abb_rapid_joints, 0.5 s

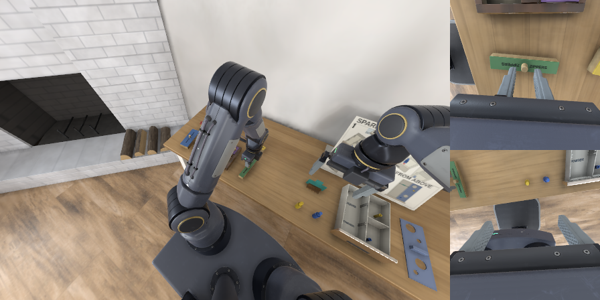R joints -38 9 -6 101 -16 81 36, 356 -105 334, 0 0 -100, 0 -100 0, 110. L joints -31 42 -34 113 3 32 90, 421 176 71, 0 1 -100, 100 -4 0, 29. Torso joints 444. Camera 30 42 737, 46 34 -82, 59 -80 0
T_ROB_R: MoveAbsJ [-37.5,9.5,-6.1,101.2,-16.3,80.6,35.7], vmax, fine, tool0;
T_ROB_R: g_MoveTo 110.0;
T_ROB_L: MoveAbsJ [-30.6,42.1,-33.5,112.7,2.7,31.8,89.8], vmax, fine, tool0;
T_ROB_L: g_MoveTo 29.4;
Set_torso [443.7];

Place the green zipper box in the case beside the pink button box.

T_ROB_L: MoveAbsJ [-29.7,43.3,-32.7,112.8,3.2,30.3,89.5], vmax, fine, tool0;
